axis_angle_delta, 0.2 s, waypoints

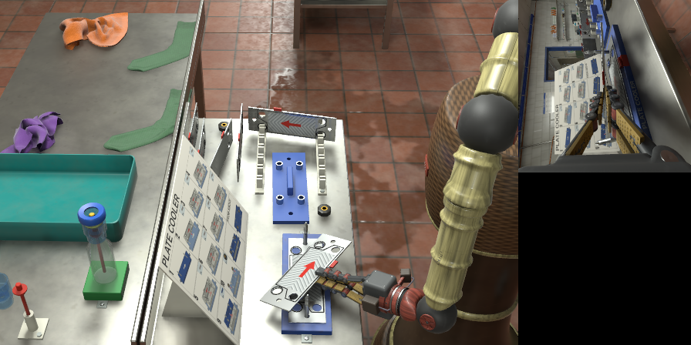R 448 354 915, 83 -50 -24, -20 12 -97, 4. Base. Camera 467 1456 2160, 9 -76 -65, -99 -10 -1

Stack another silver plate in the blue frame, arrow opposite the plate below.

position: -0.1 -0.3 -0.3; rotation: 0.38 0.48 -0.79 0.4; gripper: 0.0
base: 0.0 0.0 0.0
